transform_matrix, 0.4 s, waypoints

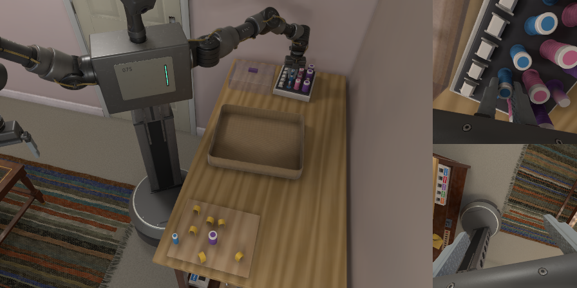R 431 -426 471, 0 0 -100, 0 -100 0, 110. L -144 825 93, 0 0 -100, 38 92 0, 19. Base. Camera 1153 -27 1194, -63 19 -75, 29 96 1
right matrix: 1.000 0.002 0.000 0.431 0.002 -1.000 -0.002 -0.426 0.000 0.002 -1.000 0.471; gripper: 0.110
left matrix: -0.925 0.381 -0.004 -0.144 0.381 0.925 0.002 0.825 0.005 0.001 -1.000 0.093; gripper: 0.019
base: 0.000 0.000 0.000

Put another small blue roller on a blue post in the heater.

right matrix: 1.000 0.003 0.001 0.432 0.003 -1.000 -0.003 -0.425 0.001 0.003 -1.000 0.471
left matrix: -0.925 0.381 -0.005 -0.144 0.381 0.925 0.000 0.825 0.004 -0.002 -1.000 0.091; gripper: 0.035
base: 0.000 -0.001 0.000
